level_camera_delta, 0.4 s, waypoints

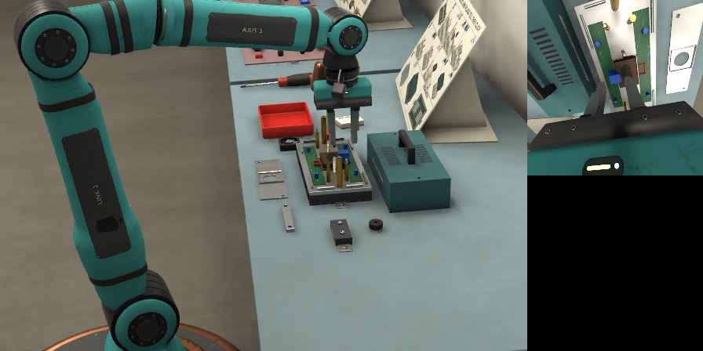R 126 695 1606, 0 100 0, -100 0 -7, 34. Base. Camera 782, -2 43 90, 100 5 0

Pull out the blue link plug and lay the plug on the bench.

R500530501500500500500 B500500500
